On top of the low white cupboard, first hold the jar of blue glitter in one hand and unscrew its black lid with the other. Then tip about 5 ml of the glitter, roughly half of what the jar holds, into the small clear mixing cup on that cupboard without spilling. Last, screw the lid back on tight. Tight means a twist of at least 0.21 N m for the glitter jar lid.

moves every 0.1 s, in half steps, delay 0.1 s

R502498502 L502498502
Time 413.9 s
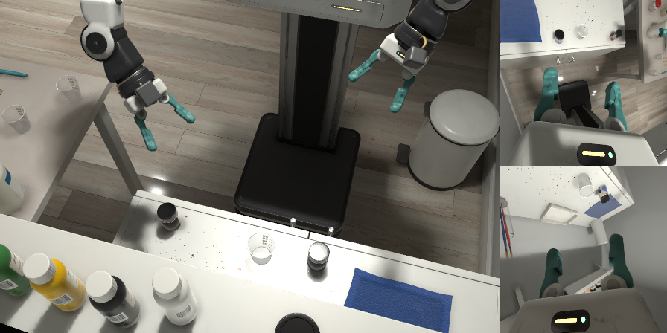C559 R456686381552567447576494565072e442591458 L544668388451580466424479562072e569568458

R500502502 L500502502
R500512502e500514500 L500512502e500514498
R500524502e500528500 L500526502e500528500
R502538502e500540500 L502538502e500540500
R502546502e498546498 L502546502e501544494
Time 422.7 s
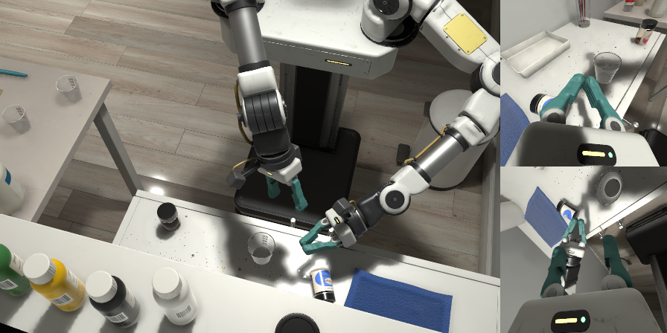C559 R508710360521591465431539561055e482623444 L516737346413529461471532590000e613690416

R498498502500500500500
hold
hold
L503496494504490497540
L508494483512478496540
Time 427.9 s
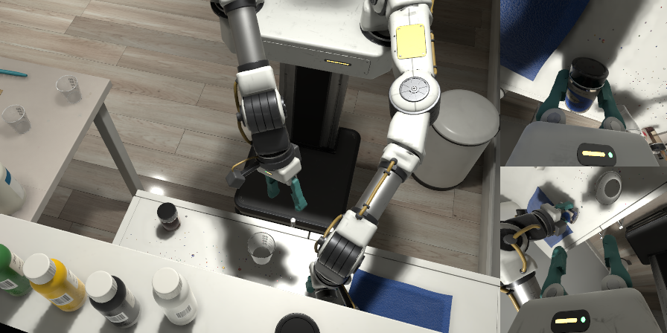C559 R508710360521591466431539561055e482623444 L527752332494600503401495488039e567683397

L510456497461514497500
L507472489451518499500
L502482488448522501500e560472514
L499482490450526503500e553476515
L497482492452528503500e544484514
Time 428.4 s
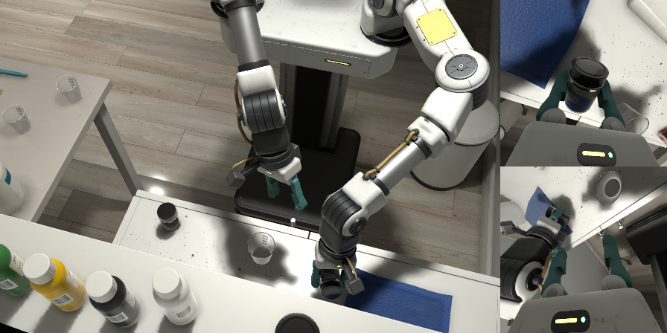C559 R508710360521592466431539561055e482623444 L529744330493593465400494505039e586671399

L495480495452530503500
L490482499454534504500
L488482502454538506500
L485484506456538506500
L483484510459540508500
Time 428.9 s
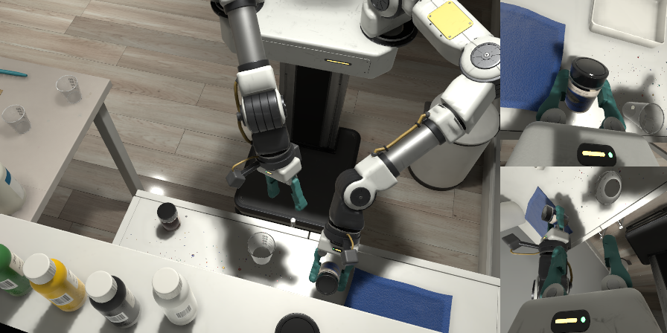C559 R508710360521591466431539561055e482623444 L527740329474572435407499536039e597668403

L482484513461542507500
L480486517463542507500
L479488521463544509500
L479490525463546511500
L480492529465546511500
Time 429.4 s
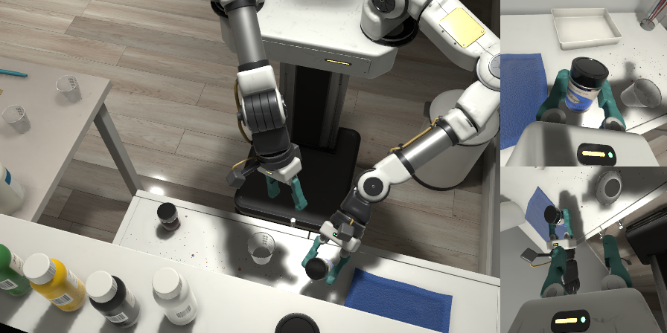C559 R508710360521592466431539561055e482623444 L522736333444546431427510567039e608681410

L482494531467546509500
L480496533469548508500
R500498502500498500500 L481500537471548510500
R509502495499492504500 L483502539473548510500
R518506487497484510500 L485502538475544510500
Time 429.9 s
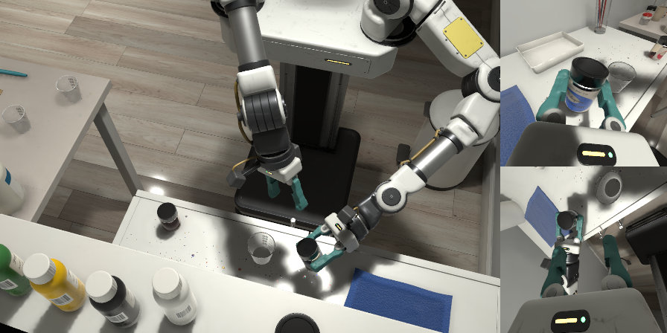C559 R509710360521592466430539560055e482623444 L517736341415523452458527587039e613698419

R524512485497482510500 L490502532481534507500
R520516485499486508500 L493502523489524506500
R511512492499492504500 L496500513494514503500
hold
hold
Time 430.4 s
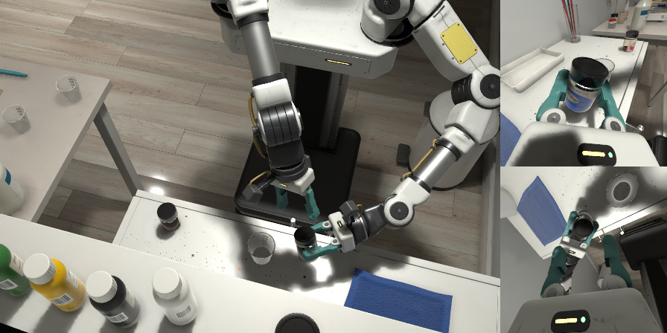C559 R513714356518593467421534551055e485627440 L515737347405514471477536590039e610705421

R498498502500500500500
hold
hold
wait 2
L496496503
hold
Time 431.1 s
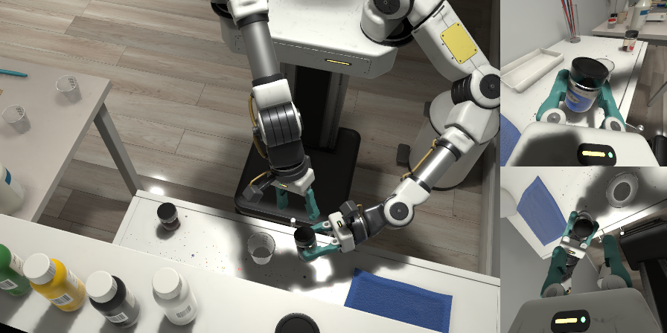C559 R513714356518593467421534551055e485627439 L515737347405514471477536590039e610705421

hold
hold
R502510500
R505526493
R508544487
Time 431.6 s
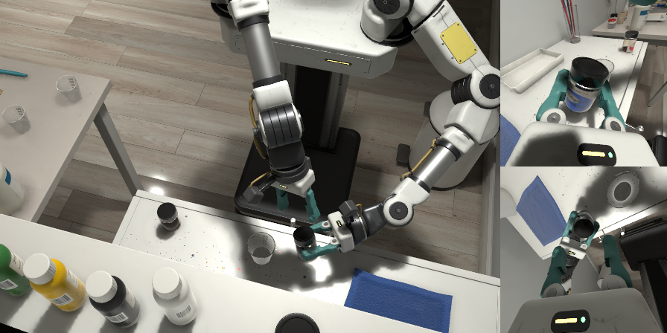C559 R514715355518593467421534551055e485628439 L515737347405514471477536590039e610705421

R512554482
R512554482
R508546487
R505536491
R503526494
